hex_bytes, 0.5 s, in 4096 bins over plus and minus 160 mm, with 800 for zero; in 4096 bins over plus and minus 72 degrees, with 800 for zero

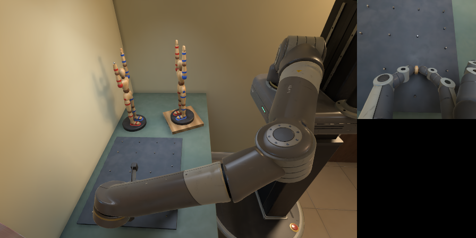R -157 651 356, 4 84 54, 100 0 -7, 11, tips 0 -18 176, 30 123 159, 0 16 178, -30 125 157. Base. Camera 692, -2 63 78, 100 4 0

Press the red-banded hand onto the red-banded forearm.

8058007F5800800800FFF8008A17B98007CB8278006F87898007B8841800800800
